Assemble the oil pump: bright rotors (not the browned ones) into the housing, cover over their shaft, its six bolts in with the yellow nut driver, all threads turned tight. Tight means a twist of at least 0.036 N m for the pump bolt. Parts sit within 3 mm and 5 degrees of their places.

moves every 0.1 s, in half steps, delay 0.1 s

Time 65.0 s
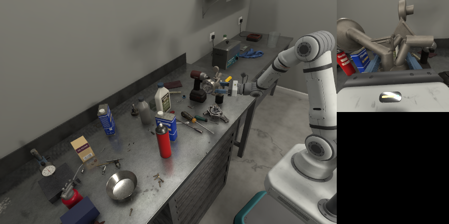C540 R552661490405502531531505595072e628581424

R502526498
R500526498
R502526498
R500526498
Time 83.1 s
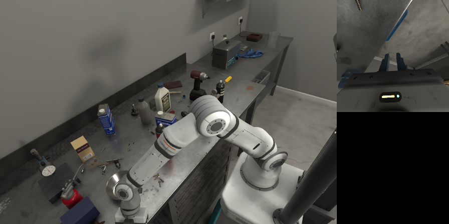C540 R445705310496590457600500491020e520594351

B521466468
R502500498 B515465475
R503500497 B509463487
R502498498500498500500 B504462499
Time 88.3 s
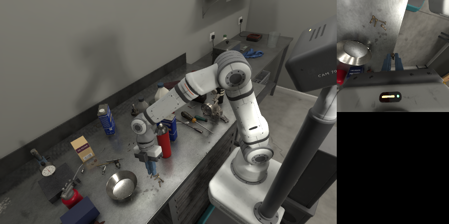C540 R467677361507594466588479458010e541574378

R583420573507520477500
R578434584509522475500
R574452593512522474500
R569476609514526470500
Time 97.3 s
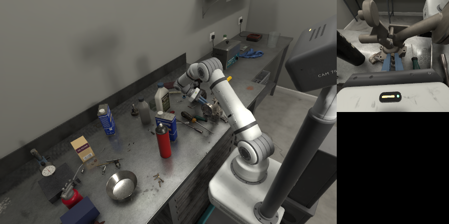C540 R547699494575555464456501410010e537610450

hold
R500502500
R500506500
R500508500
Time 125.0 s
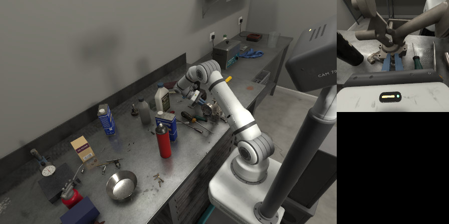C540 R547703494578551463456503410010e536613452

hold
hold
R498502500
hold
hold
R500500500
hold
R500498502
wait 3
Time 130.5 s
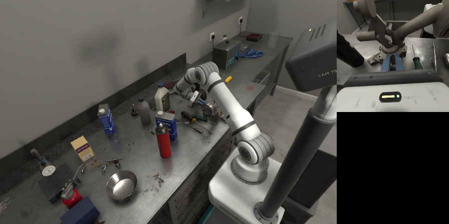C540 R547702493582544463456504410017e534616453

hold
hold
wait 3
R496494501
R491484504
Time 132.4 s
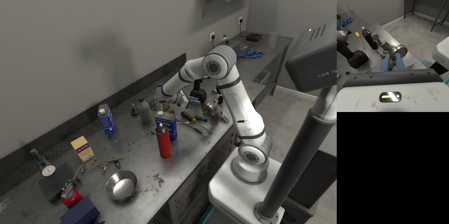C540 R525665462580548535536508407017e537579405

R452424406501438504500
R449438405502438502500
R445466404500438502500
R443498404496438499500
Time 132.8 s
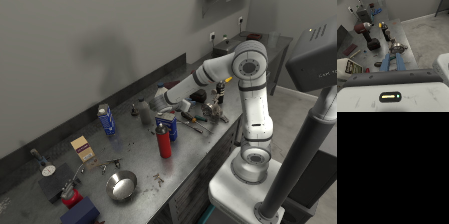C540 R515651443556549567572511432017e555570385

R440538406491440496500
R439566403489440496500
R437584401487440495500
R437588401487440495500
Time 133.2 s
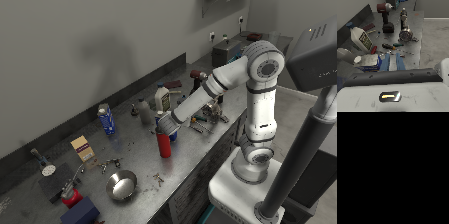C540 R503659423524553582594507468017e561568378

R438590399487442493500
R438590399487442493500
R438592397487440493500
R438590395485440495500
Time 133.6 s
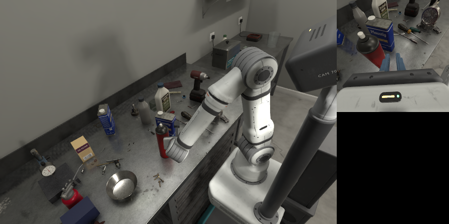C540 R490676403493559581600501508017e554570372

R439592393485440495500
R439590393487442493500
R445588402489446494500
R453584414489454496500
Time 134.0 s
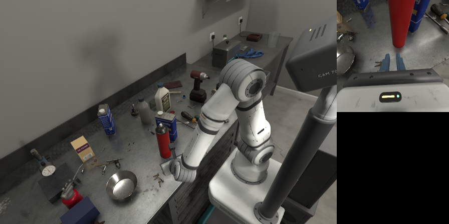C540 R478694382465566567588499548017e544574363

R468574440491466496500
R477562462493478496500
R487542483496490499500
R495526495
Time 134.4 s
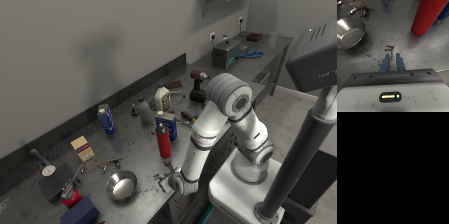C540 R472707371453570554576500565017e533579356

hold
hold
hold
hold
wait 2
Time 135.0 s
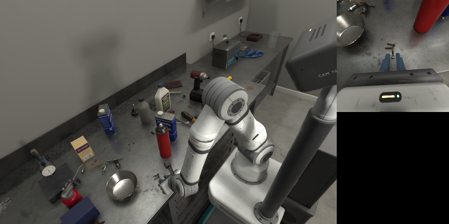C540 R472709370453570554576501566017e530581354

hold
R498510500
R498518500
R498522500
R500520500
R500516502
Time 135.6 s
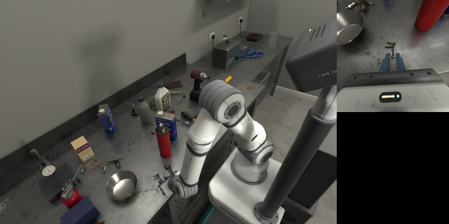C540 R472712370453570554576500565017e528583353

R495512505
R492504509
R492502509
R495500505
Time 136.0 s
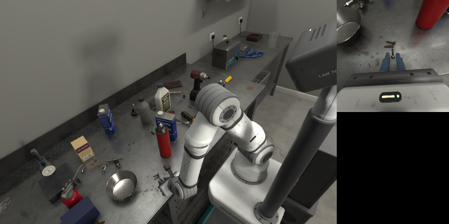C540 R471715371453570554576500565017e525585352

hold
hold
R500500500500500500483
hold
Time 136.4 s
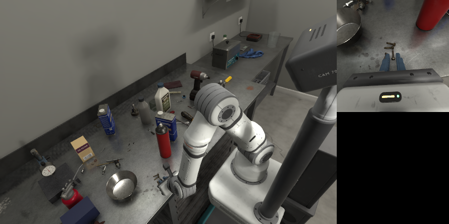C540 R471715372453570554576500566017e525585353

hold
hold
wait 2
R500492502
R501482504500502500500
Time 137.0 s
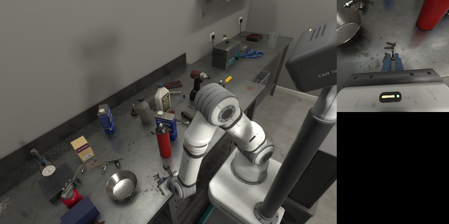C540 R470715372453570554576500566010e525585353

R509466516499510506500
R516450530498520512500
R528436553493536523500
R539428576491552531500
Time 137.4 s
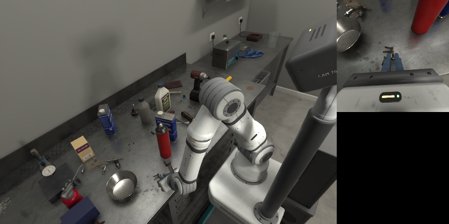C540 R472709375454569556580504560010e530581356

R550424592490564539500
R554422601489570541500
R557422606489572543500
R559422607491572543500
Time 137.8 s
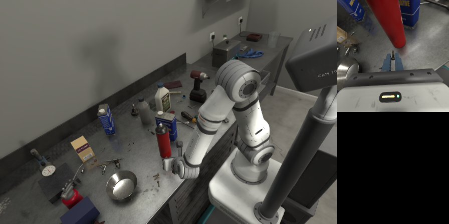C540 R481694392463563568593529524010e543574366

R560424605491572543500
R560424603490574545500
R560424603488574545500
R560424603488574545500
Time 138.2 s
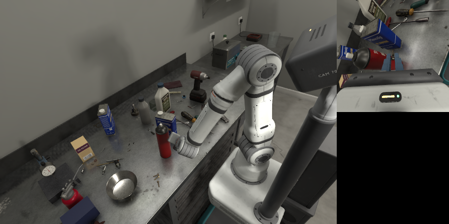C540 R493679413481560578579556476010e559568375

R560424603489572543500
R558428600491572543500
R558436600493572543500
R558448602497574544500
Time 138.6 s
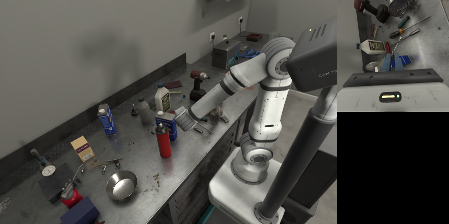C540 R505664433502564577538571440010e576567378

R557466606501574541500
R556484610506574540500
R556498612510574539500
R556506614514574540500
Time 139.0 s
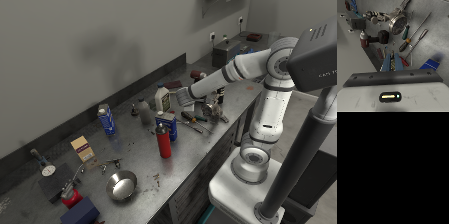C540 R517656454520568571483574435010e577567378

R556510614514576538500
R554514612514576538500
R552520603517576536500
R550526592519574535500
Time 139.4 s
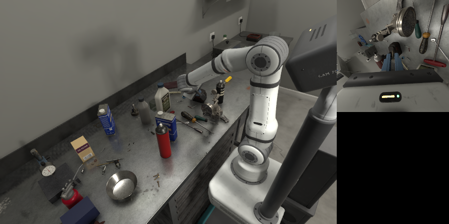C540 R529658476537570562435567463010e566568387

R544538573522574533500
R539550557524574530500
R534560540525576528500
R531566529525576526500
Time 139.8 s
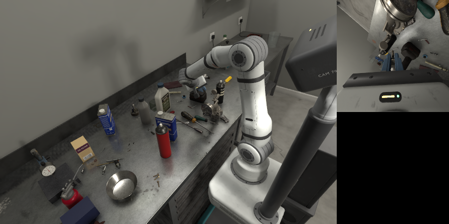C540 R538666491550572549415551512010e558572401

R530568523527576526500
R530570521528576524500
R528570520528576524500
R526568520528574524500
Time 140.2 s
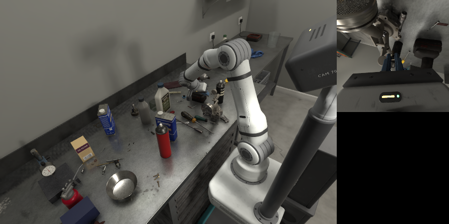C540 R545679497559574533428529563010e551578416

R527564518524568523500
R525558516520556521500
R522546513514540513500
R518534510509524508500
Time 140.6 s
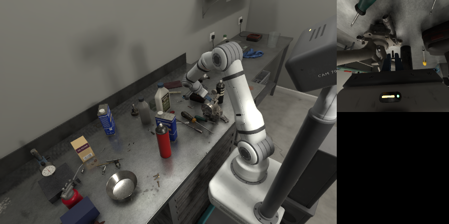C540 R551694501559579516467506594010e549586430

R515520505505512503500
R512512502
hold
hold
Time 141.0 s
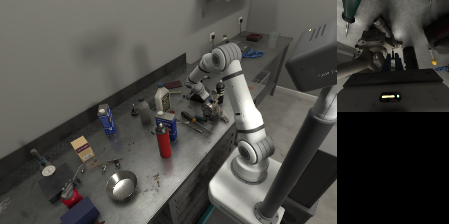C540 R554698502558580514474502597010e550587432

hold
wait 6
R500502500
R502504500
R502506502
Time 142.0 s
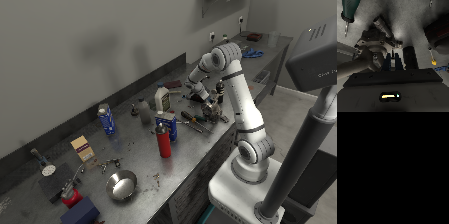C540 R554698502558580514474502597010e550587432

hold
R500502500
R500504498
R500508498
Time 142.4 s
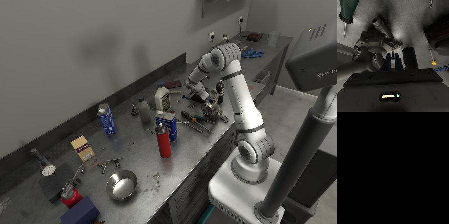C540 R554699502558580514474502597010e549588433

R500510500
R500500500
hold
hold
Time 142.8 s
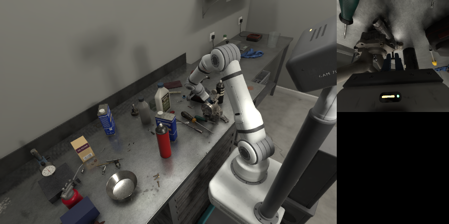C540 R554699502559580514474502597010e549588433

hold
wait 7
R502502500
hold
hold
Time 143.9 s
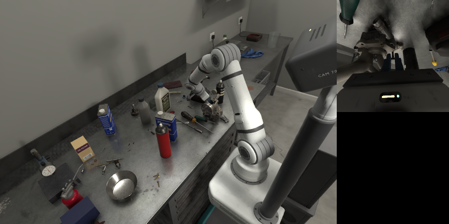C540 R554700502558580514474502597010e549588433

hold
R500500500
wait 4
R502502502
hold
hold
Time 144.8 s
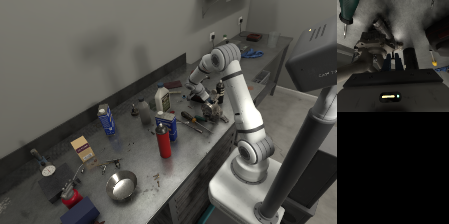C540 R554700502558580514474502597010e549588433

R502500500
hold
hold
R502502500
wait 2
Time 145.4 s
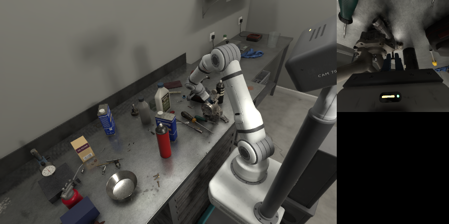C540 R554700502559580514474502597010e549588433

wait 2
R500502500
R500506500
R500510500
R502510500
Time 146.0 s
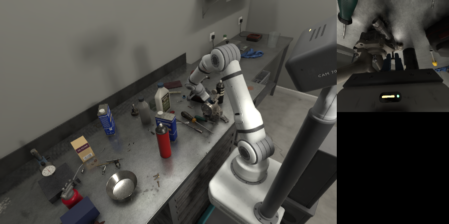C540 R554701502558580514474502597010e549588434

R500510500
R500508500
R500506500
hold
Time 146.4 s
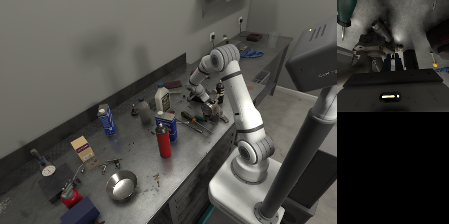C540 R554702502558580514474502597010e549589434

hold
hold
R500500500500500500510
R500500500500500500507
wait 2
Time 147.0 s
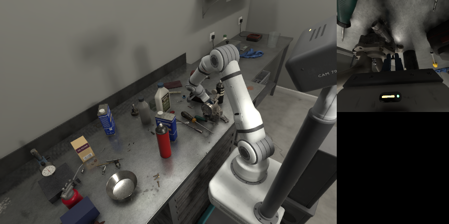C540 R554703502558580514474502597011e549589434

hold
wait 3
R498492500
R494484499
R487468495500498500500
